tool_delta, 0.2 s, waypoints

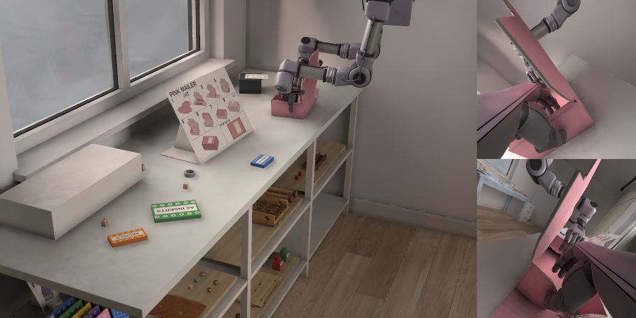R 317 957 2949, -3 95 -31, -26 -31 -91, 40, tips 15 20 124, 23 76 125, 5 74 125, -13 74 121, -34 75 110. L 251 964 2747, 6 97 24, -27 25 -93, 39, tips 16 -29 124, 24 -83 126, 5 -84 125, -11 -41 62, -27 -38 58. Base. Camera 1793, 0 41 91, 100 -1 0

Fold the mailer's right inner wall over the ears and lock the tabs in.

R494490486491494500505t500498500i500502500m500501500r500502500l500501500 L502508514494501499486t500499500i500505500m500505500r500500501l500500500 B500500500
